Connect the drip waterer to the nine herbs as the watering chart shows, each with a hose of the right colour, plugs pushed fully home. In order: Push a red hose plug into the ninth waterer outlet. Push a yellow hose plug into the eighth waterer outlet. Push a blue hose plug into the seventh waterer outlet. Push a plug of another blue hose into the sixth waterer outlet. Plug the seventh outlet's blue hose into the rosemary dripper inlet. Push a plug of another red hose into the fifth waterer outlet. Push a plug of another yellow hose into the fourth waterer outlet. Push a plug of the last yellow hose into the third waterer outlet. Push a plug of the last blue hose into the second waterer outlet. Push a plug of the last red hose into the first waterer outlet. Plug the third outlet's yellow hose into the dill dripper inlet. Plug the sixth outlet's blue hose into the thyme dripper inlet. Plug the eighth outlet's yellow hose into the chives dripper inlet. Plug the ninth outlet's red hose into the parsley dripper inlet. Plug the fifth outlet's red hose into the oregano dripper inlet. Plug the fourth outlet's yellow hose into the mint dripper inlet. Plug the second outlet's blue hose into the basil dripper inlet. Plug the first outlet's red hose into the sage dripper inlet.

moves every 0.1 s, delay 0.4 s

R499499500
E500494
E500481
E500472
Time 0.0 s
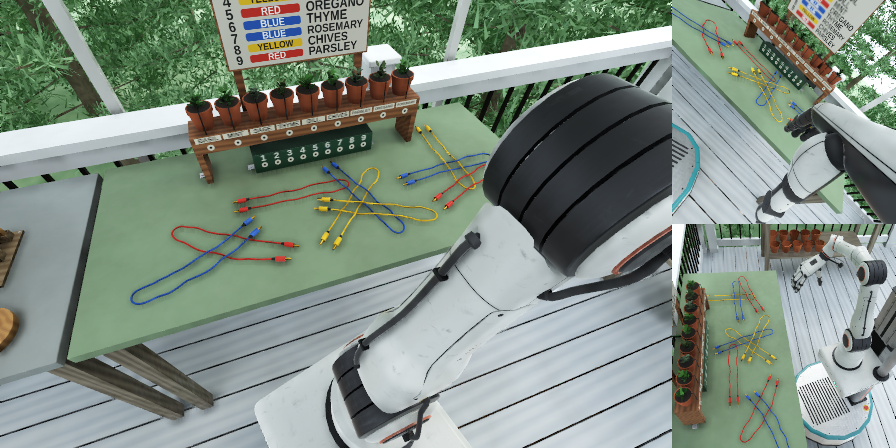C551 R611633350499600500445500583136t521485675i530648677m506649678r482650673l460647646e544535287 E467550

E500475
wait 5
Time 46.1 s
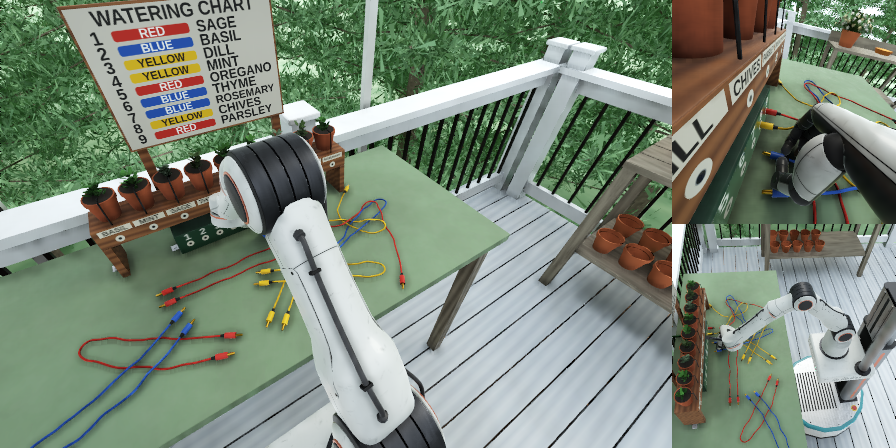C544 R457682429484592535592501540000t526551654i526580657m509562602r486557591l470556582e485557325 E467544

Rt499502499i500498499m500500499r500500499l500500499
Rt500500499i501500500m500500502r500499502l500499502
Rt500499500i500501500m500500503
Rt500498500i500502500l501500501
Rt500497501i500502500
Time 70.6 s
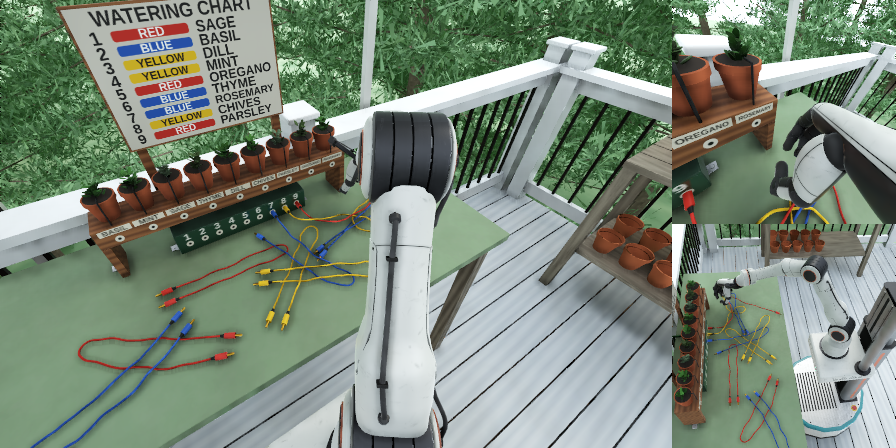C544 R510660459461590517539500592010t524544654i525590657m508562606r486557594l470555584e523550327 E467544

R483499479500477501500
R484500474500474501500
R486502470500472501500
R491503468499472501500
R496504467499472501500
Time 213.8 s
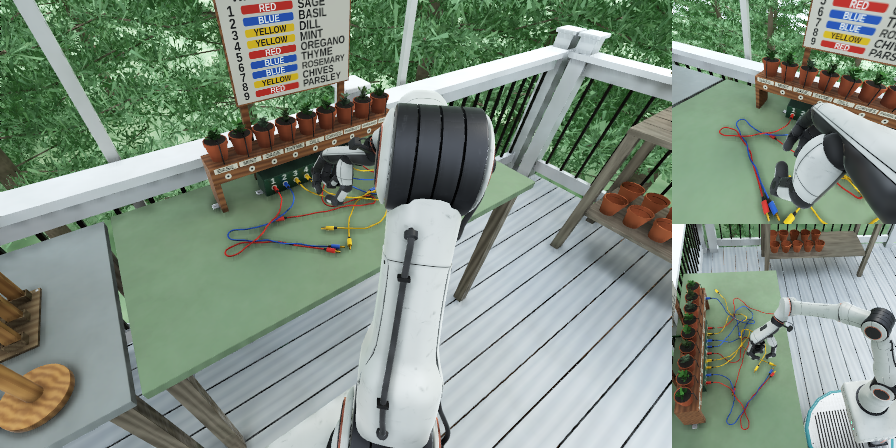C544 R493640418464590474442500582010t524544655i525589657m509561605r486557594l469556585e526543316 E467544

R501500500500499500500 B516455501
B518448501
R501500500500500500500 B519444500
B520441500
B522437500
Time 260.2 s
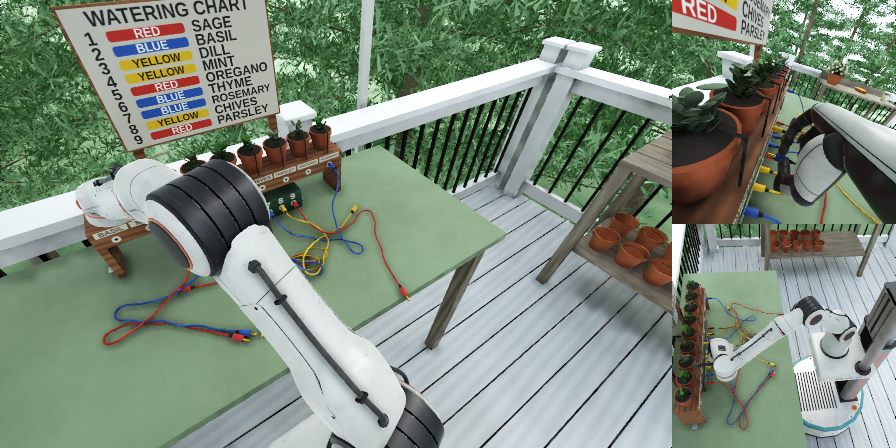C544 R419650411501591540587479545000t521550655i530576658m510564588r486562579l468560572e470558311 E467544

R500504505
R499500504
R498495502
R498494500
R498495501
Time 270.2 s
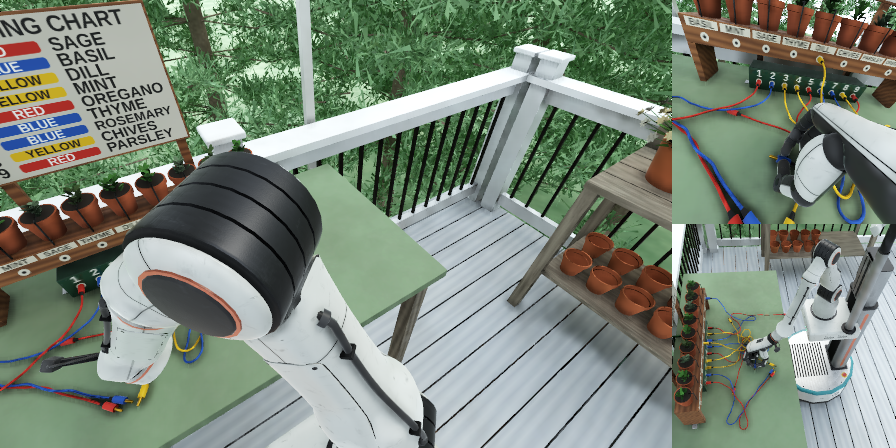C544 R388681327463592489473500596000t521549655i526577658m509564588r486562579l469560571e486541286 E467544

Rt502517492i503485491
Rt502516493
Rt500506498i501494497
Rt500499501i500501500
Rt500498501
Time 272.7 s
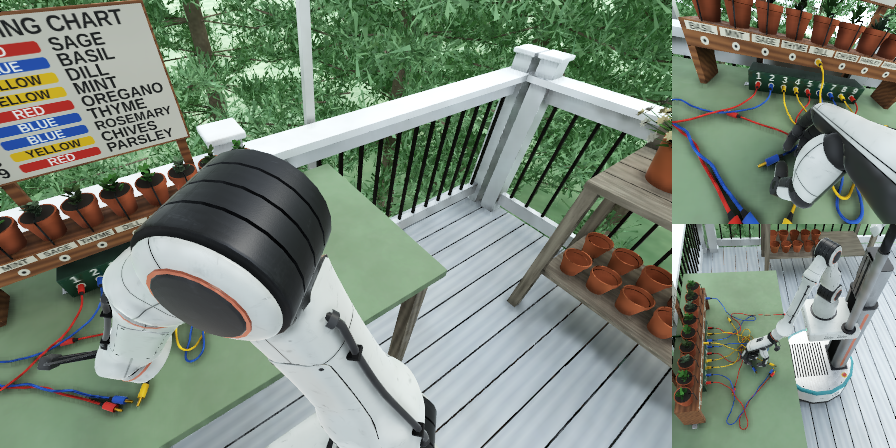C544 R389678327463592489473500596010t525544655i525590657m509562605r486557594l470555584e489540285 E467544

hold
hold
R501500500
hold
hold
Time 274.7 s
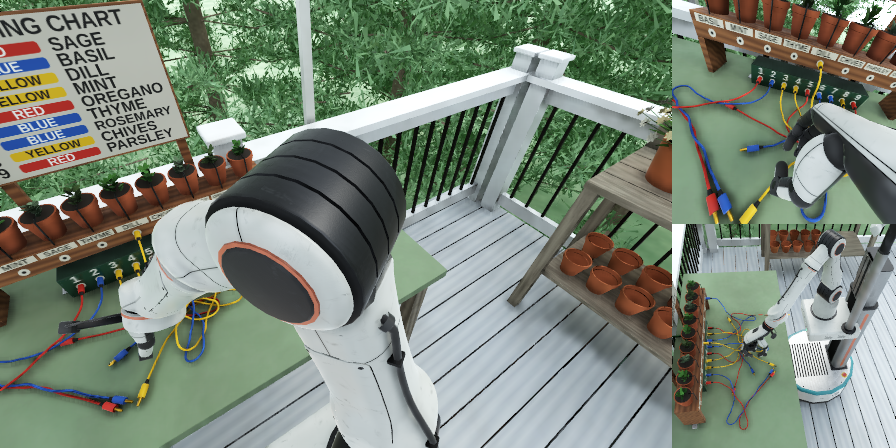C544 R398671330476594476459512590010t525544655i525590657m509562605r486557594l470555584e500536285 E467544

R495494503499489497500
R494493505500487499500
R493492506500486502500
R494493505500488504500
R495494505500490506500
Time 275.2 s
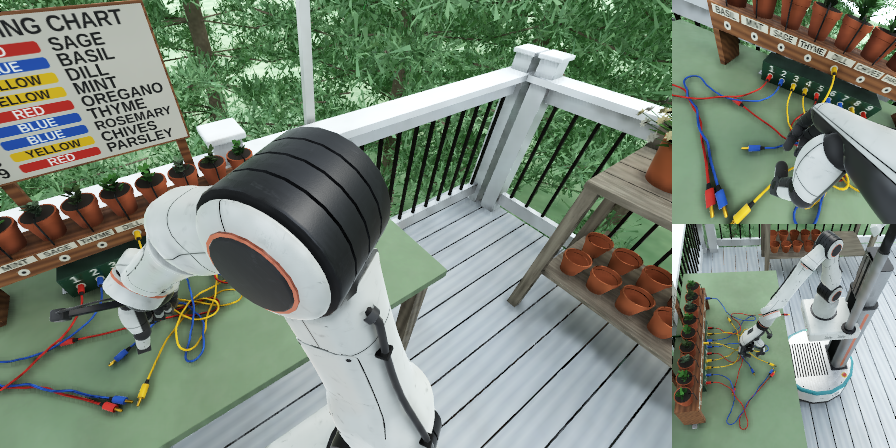C544 R396669331485595472450518585010t525544655i525590657m509562605r486557594l470555584e498537288 E467544

R496495505500491508500
R497499504500492508500
R499503503499493508500
R500504502499493508500
R500506502499494508500
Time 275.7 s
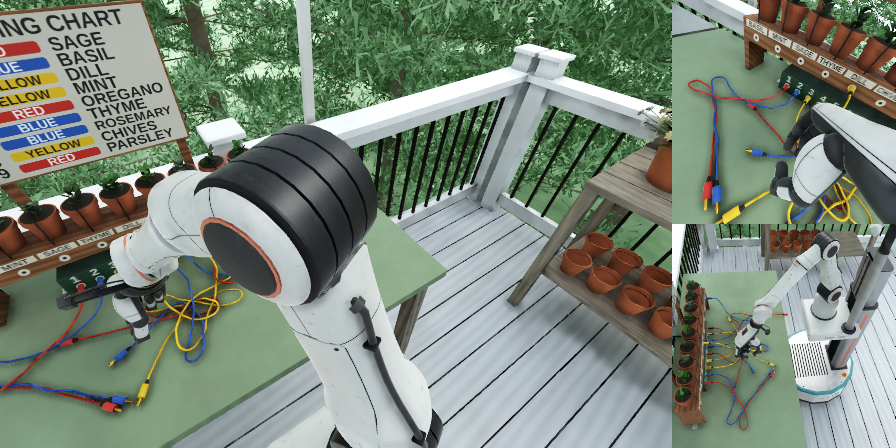C544 R392666334490594468430516570010t525544655i525590657m509562605r486557594l470555584e496538291 E467544

R501513500499494508500
R502520500499494508500
R501514501
hold
R502500499500500501500
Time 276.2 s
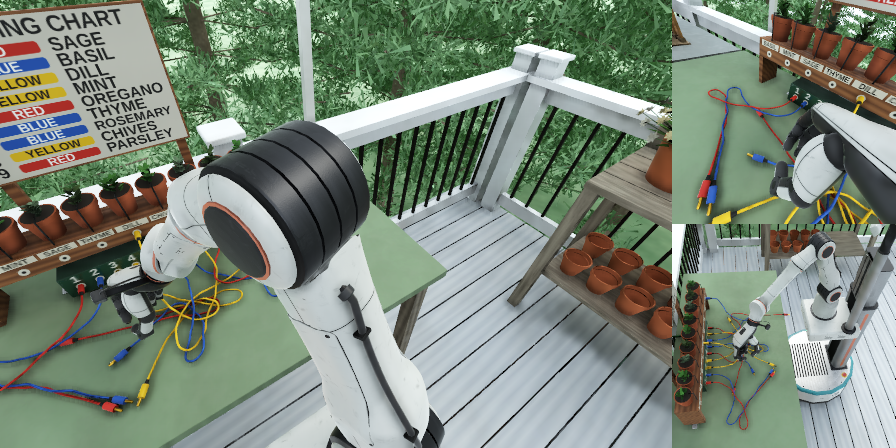C544 R390667335483592466420507559010t525544655i525590657m509562605r486557594l470555584e494540295 E467544

hold
hold
hold
hold
hold
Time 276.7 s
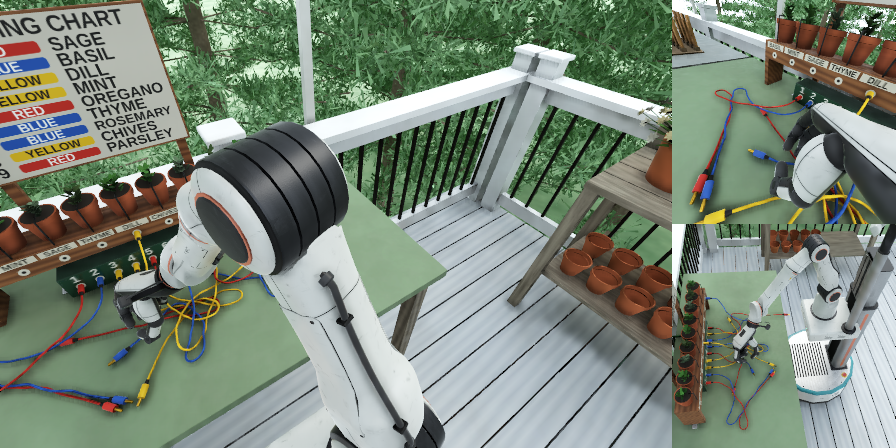C544 R390673335477590463416501554010t525544655i525590657m509562605r486557594l470555584e491542300 E467544

R502499499
hold
R501499499
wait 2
R493504492500501500500
R485509483499502500500
R481512480500502500500
R483511482
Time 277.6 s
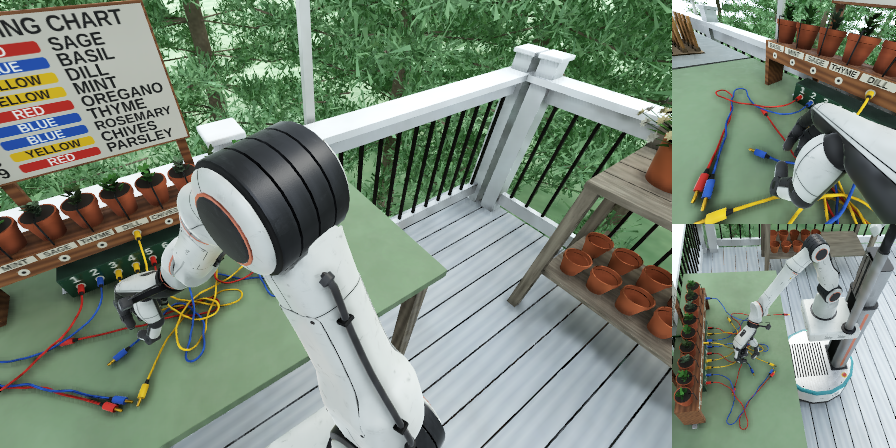C544 R390673335477590463416501554010t525544655i525590657m509562605r486557594l470555584e491542300 E467544

R490512488500501501500
R497511496500501501500
R501509500
R502506501
R502503500
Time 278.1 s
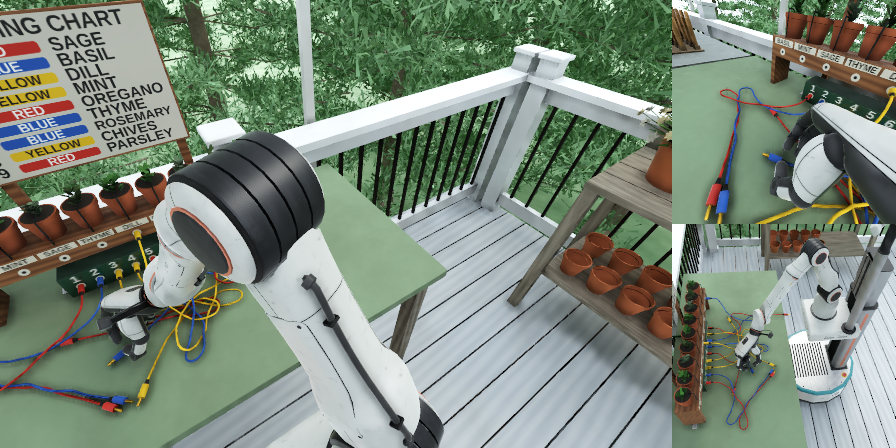C544 R383677328477590463417501556010t525544655i525590657m509562605r486557594l470555584e485544299 E467544

R501500500
hold
hold
Rt500504500i501495500
hold
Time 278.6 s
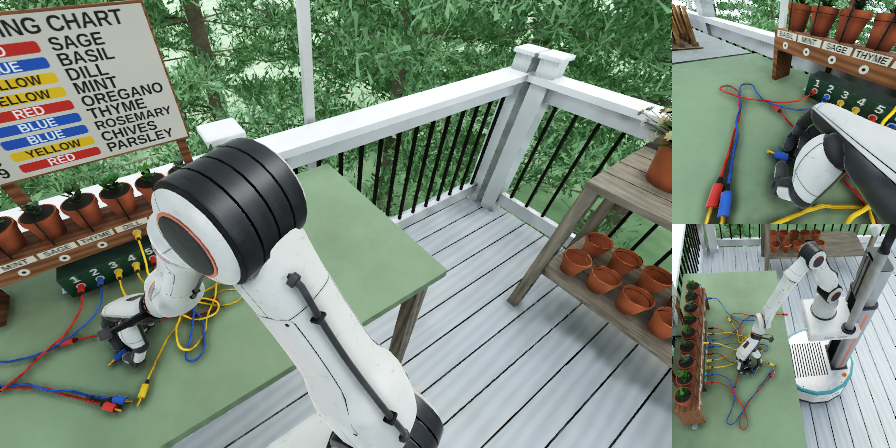C544 R381683326476590463418501557010t525544655i525589657m509562605r486557594l470555584e482546300 E467544

Rt500504500i500495500
Rt500503500i500495500
Ri500495500
Rt499503500i500495500
Rt499499500i500499500
Rt500501499i501498499m500500498r500500498l501500499
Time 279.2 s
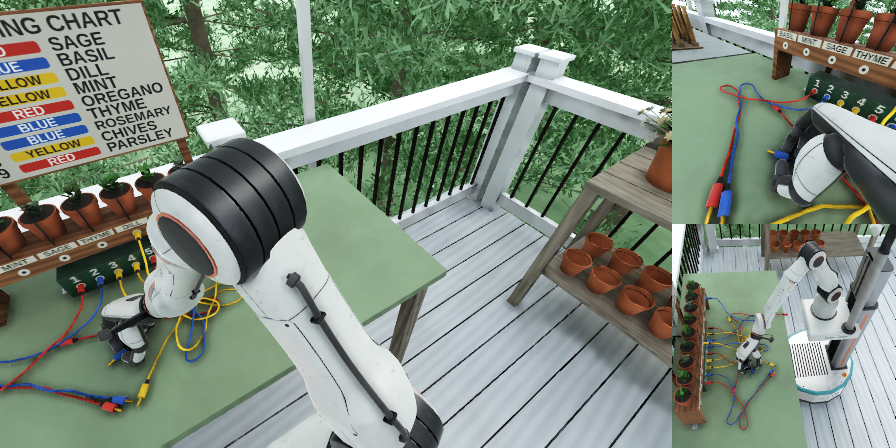C544 R381683326476590464418501557004t525548654i526584657m509562605r486557594l470555584e482546300 E467544

Rt501502498i501497497m500499495r500500496l501501496
Rt500504499i500496498r500500496
Rt500504499m500500495r500500496l501501496
Rt500503500i500498500m500500495r500500496l500501497
Rt500502500r500501496l500501497
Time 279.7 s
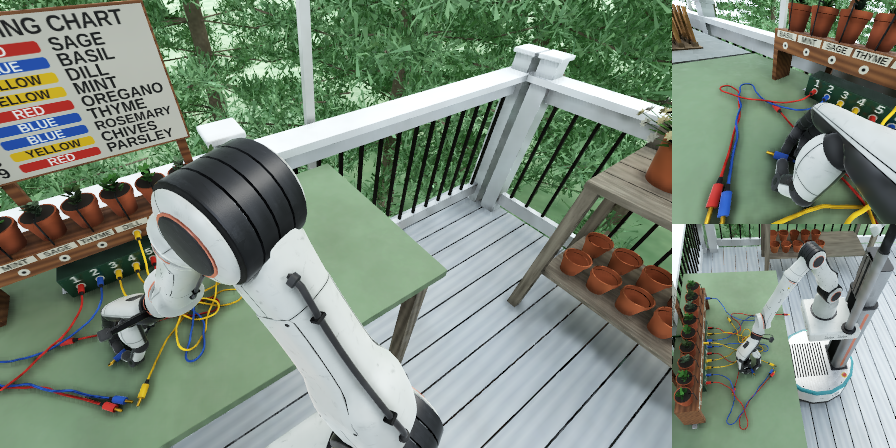C544 R381683326476590464418501557001t524549655i526581657m509562605r486557593l470555584e482546300 E467544

Rm500501498
Rt500502499r499501499
R501497500t501504498i501495498m500501500r499501500
R501492500t501508497i502492496m500500499r499501499
R501488500t501510496i502490495m500501497r500501497l500501498
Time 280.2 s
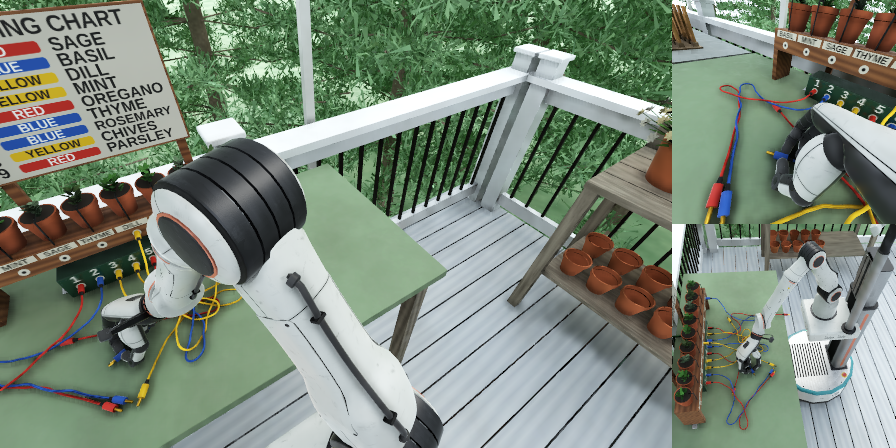C544 R381683326476590464418501557000t525550654i526580657m509561597r486558586l470557578e482546300 E467544

R502487500m500500496r500501496l500501497
R502486500499502499500t501511496i501490495m500501496l500501497
R501487500498506497500m500501497r500501497l500501498
R501488499497509497500t502512495i502489494m500501498r500502498l500501498
R501489499497509497500t502514493i503486492
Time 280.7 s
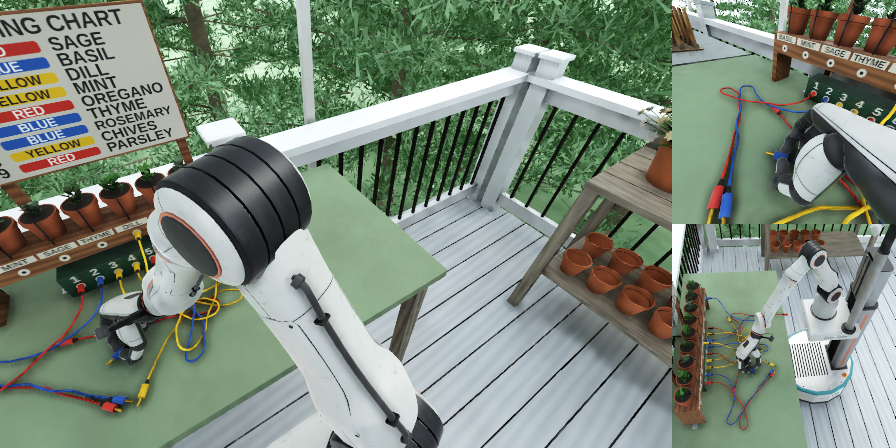C544 R381681326476590464418501557000t525550654i526579657m509562595r486559585l469557577e484545299 E467544

R502489500497509496500t502516492i503484491m500500499
R502489501497509496500t503519491i504481489
R501489501497509497500t503521489i504479487
R501490501497508498500t504522488
R502490501497508498500i504479487
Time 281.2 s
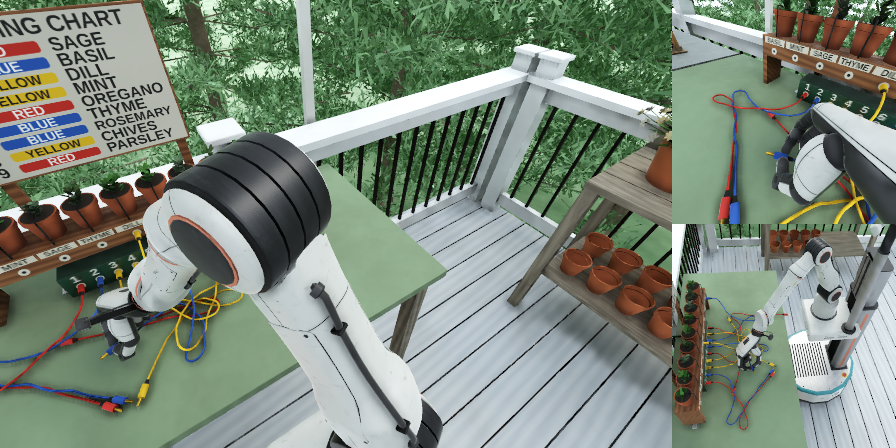C544 R381674326475589463425507566000t524551654i526579657m509564590r486561580l469560572e488542295 E467544

R502491502497508498500
R502490502498508497500
R502491501497508497500
R502489502497510498500
R503487503497511498500
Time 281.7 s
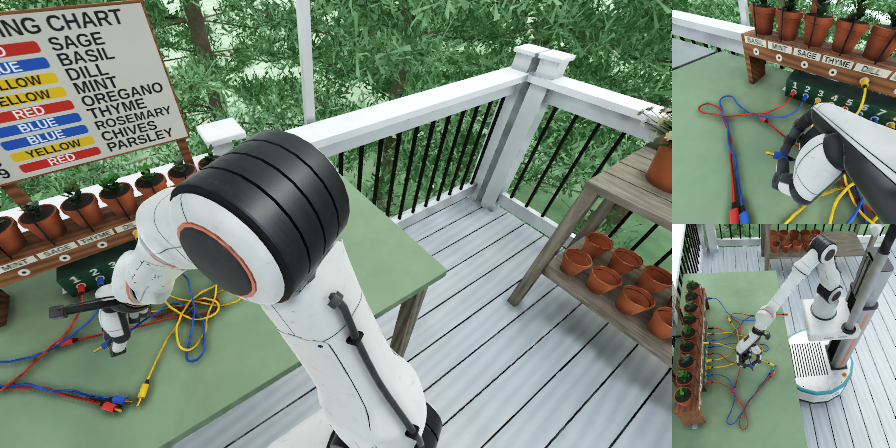C544 R382668327474589462438515577000t525552654i527578657m509564589r486561580l469560572e491540292 E467544

R503486503497512498500
R502486503496512498500
R502483503496514498500
R503481504497518498500
R503478505497520499500
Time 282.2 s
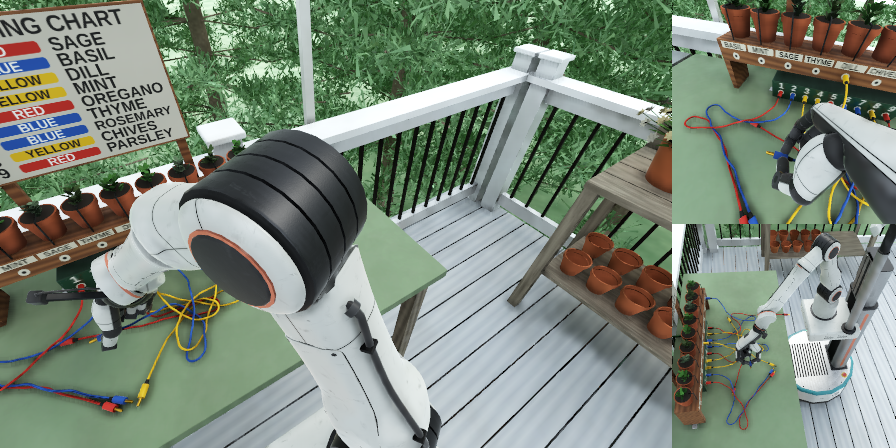C544 R382663328470588462453521586000t525552654i527578656m509564589r486561580l469560572e495538289 E467544

R503476505499522500500
R504474506500524499500
R505475510503525499500
R505477514506526499500
R506482518508526498500
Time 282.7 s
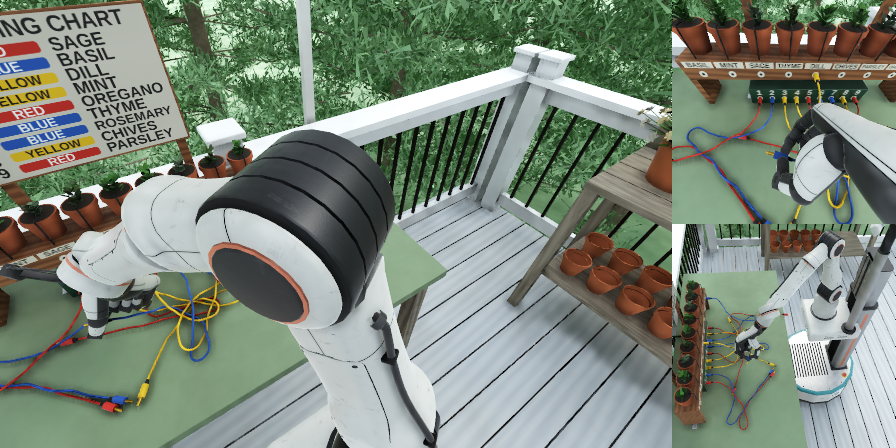C544 R382653331461586467482528594000t525552654i527578656m509564589r486561580l469560572e499536285 E467544

R506488521509526496500
R506495523511526495500
R506499523512525493500
R506501523512524491500
R506502523512523490500
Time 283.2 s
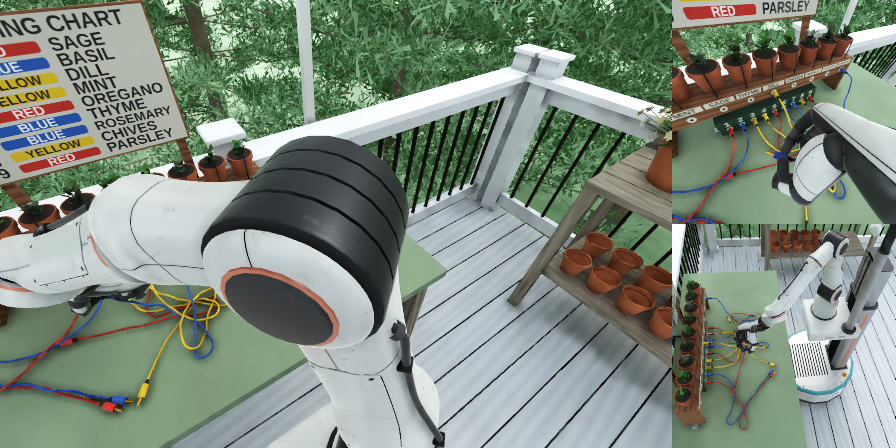C544 R384640339452588495528520594000t525552654i527578656m509564589r486561580l469560572e500536282 E467544

R506503523512524488500
R506502522510523487500
R504503514507516491500
R503503505
hold
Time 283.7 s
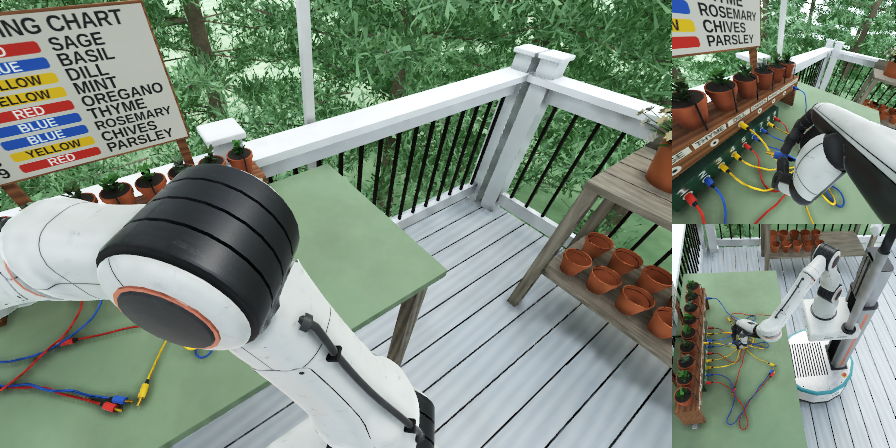C544 R388639354471589534568495573000t525552654i527578656m509564589r486561580l469560572e480543285 E467544

Rt503519490i503482489r499501499
Rt503515493i502486492m500501498r499501498l500501498
Rt502511495i501489494r499501497
Rt502510496i501490495r500501499l501500499 B501501500
Rm500500501l501499501 B508508500
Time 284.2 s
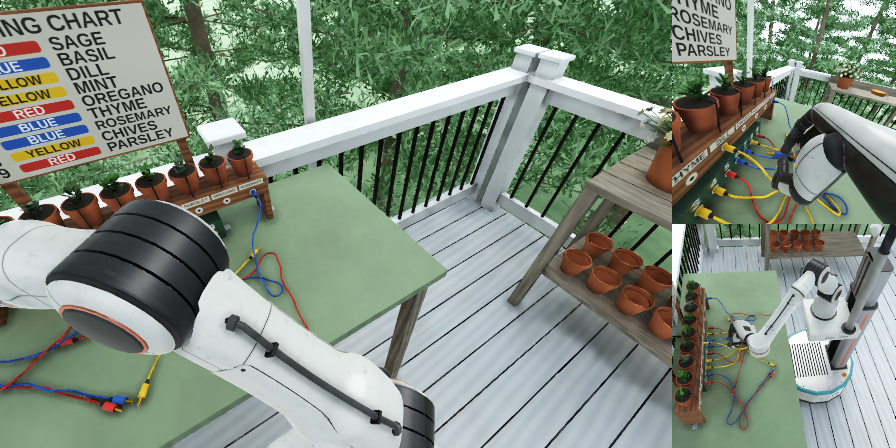C544 R390639362491587548581479554000t525552654i527578656m509564589r486561580l469560572e466553288 E467544

B519518500
B528526500
Rt502513494i503488493r500499501 B530528500
Rt502510495i502490494 B525523500
B513512500
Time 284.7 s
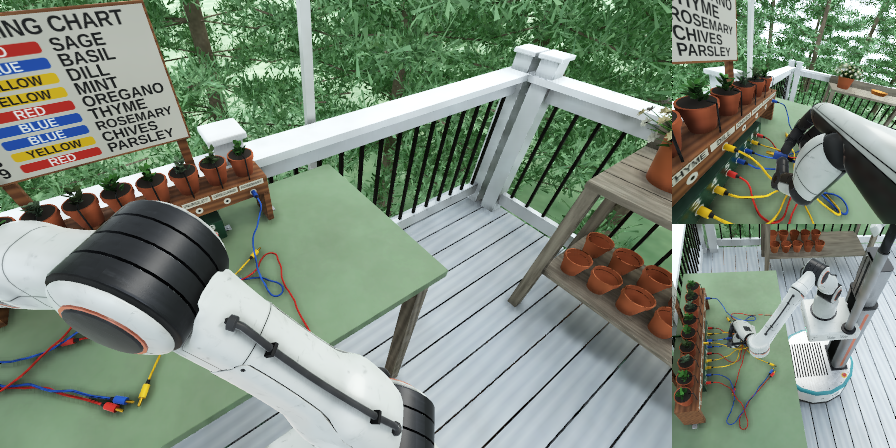C544 R390639362491587548581479554000t526551654i526579657m509565587r486562578l468560571e465553288 E467544

Rt502512495i502488493
Rt501511496i502489494
Rt501510496i502490494
hold
hold
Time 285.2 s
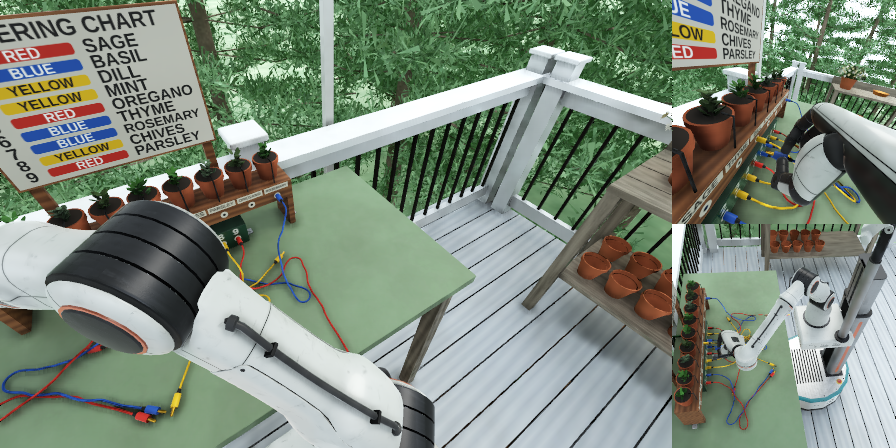C544 R391640361491587548581478554000t526551654i526579657m509565588r486561579l468560572e467553288 E467544

hold
R500511501
R498524504
R494527510t502511495i502489493
R491520514
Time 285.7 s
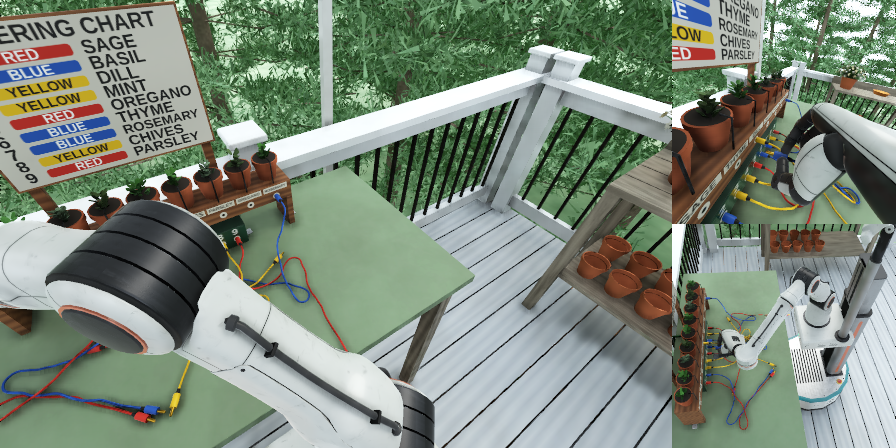C544 R390639362491587548581479554000t526551654i526579657m509565588r486561579l468560572e466553288 E467544

R495509510t502514494i503487492m500499501
R500502503t502516493i503484491
Rt502518491i503482489
Rt502514494i503486492m500501499r500501499
R500498500t501509496i502490495
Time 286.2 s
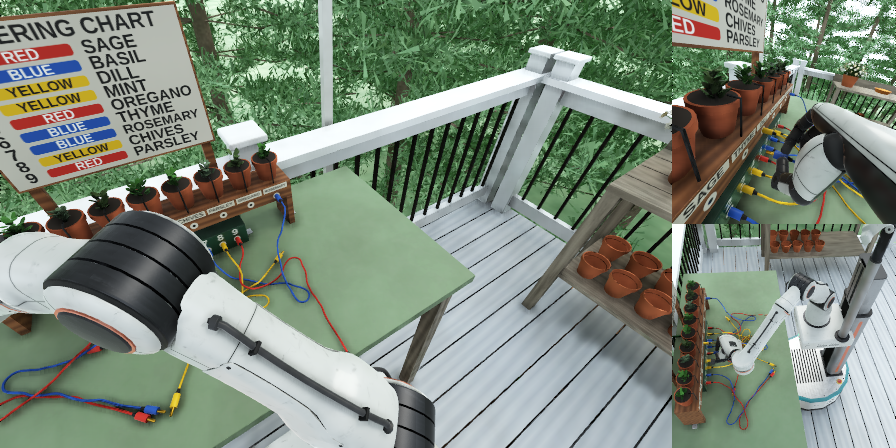C544 R387650366491587548581478554000t526551654i526579657m509565588r486561579l468560572e460559291 E467544

R492498501498502499500i501490494
R483498503495505497500
R484499506495504497500t502512495i502488493m500499500
R490499508t502515493i503485491r499500500
R496498507t503517492i504483490
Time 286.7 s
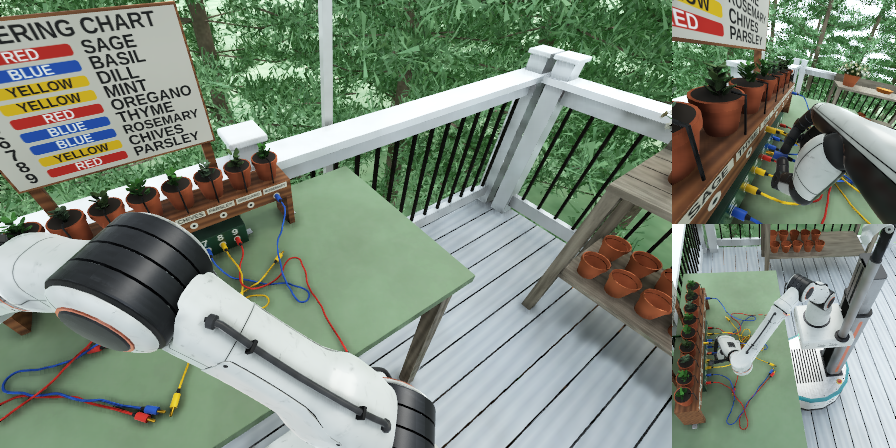C544 R387651366491587548581479554000t526551654i527579657m509565588r486562579l468560572e460559291 E467544

R498498505
R499499504t502512494i503487492m500501499r500500499
R499498503t501510496i502490494
R499498502m500500501
R499498502
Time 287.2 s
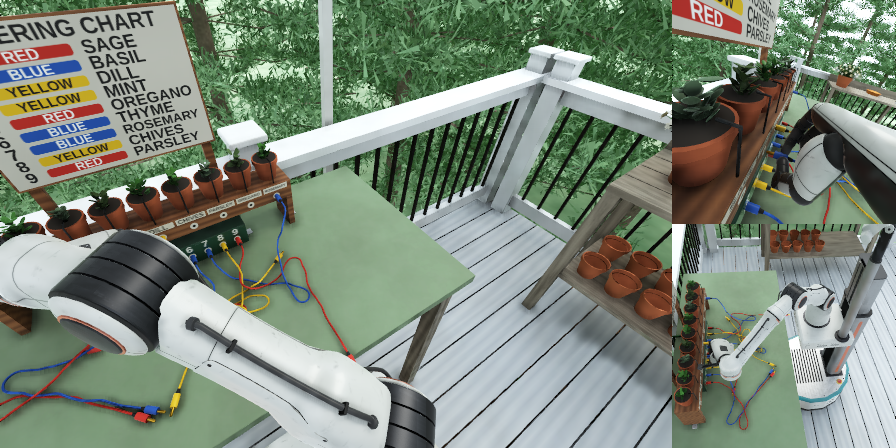C544 R380650369497590543583479551000t526552654i526579657m509564588r485562579l468560572e453568294 E467544

R499498503r500500501
R499498504t502512495i503487493
R499499504t503514493i503485491
R499499504t503516492i503483490
R499499504t504518491i504481489
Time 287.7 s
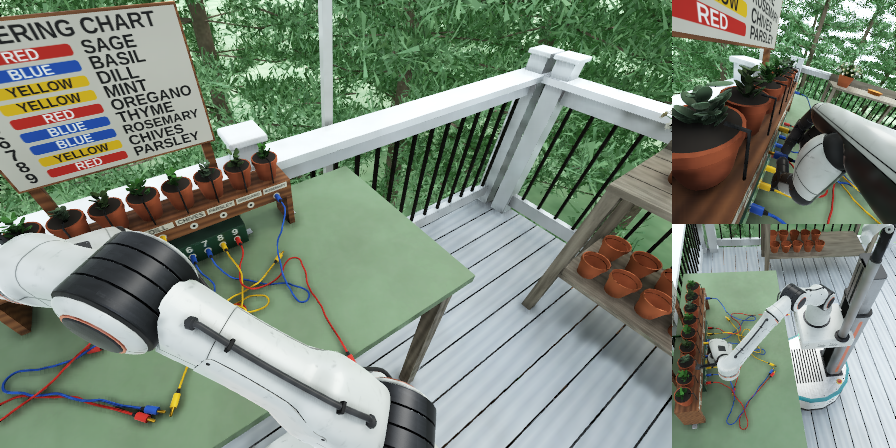C544 R379650371496590543583479551000t525552654i526579657m509564588r485561578l468559572e452570295 E467544

Rt504520490i503478487
Rt505521489i502477485
R500499502i505478486
Rt506521489
R500500502
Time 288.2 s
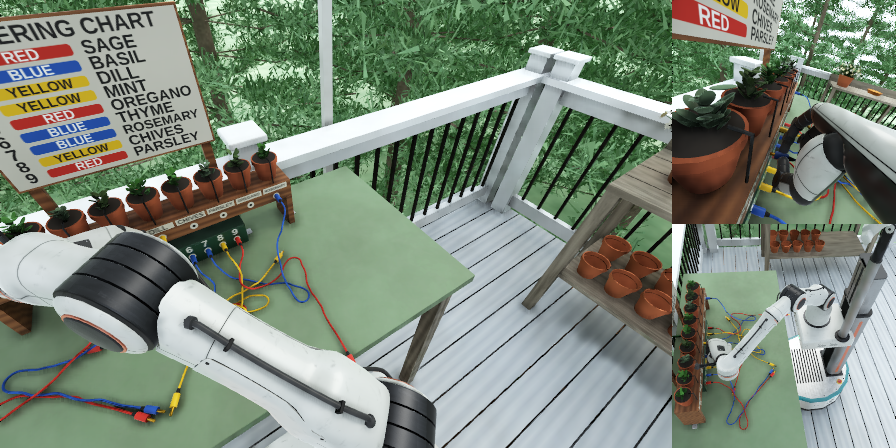C544 R379650372496590543583479551000t524552654i529579657m509564589r486561579l468560572e451570296 E467544

R501502502
hold
R500501503
R499500504
R499499504
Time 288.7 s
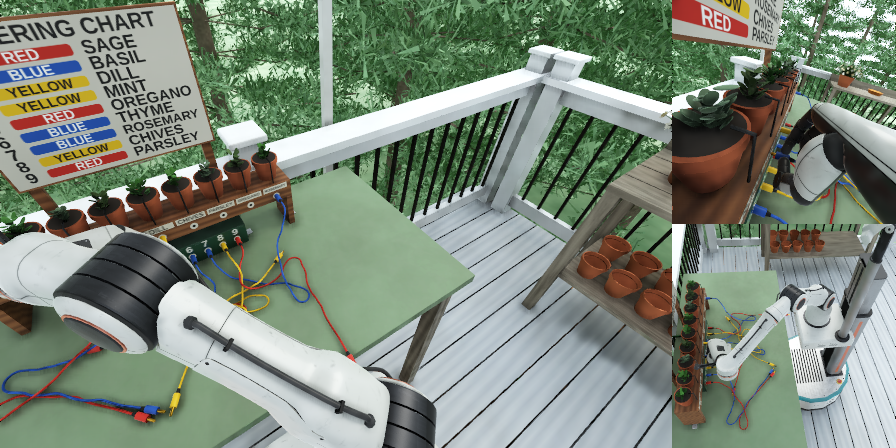C544 R378650372496590543583479551000t523552654i526579657m509564589r486561579l468560572e451570296 E467544

hold
R500499503
hold
R499499503
hold
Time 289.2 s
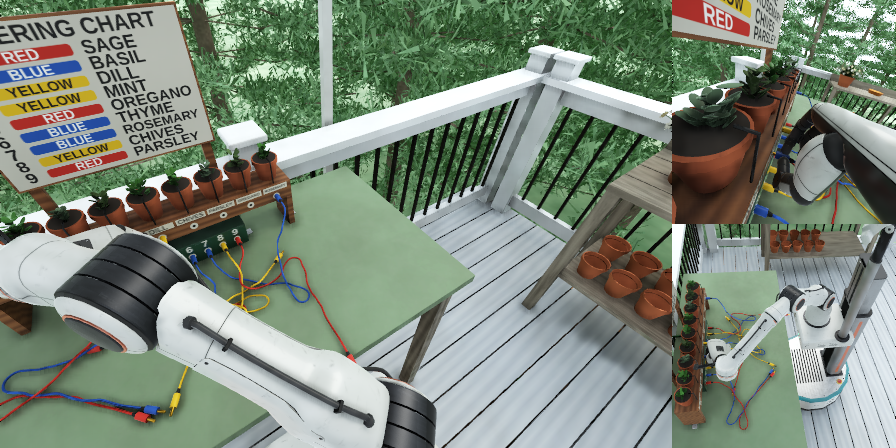C544 R378651373496590543583479551000t524552654i526579657m509564589r486561579l468560572e451571296 E467544

R500499503
Rt505518491i504481489
R500499502t502508497i501492496
R501499500t500499500i500500501
R501499499i500501500
Rt500498500i500502500
R504499496501499500500t500498500i500502499
R508499492503498501500t500496500i499503499
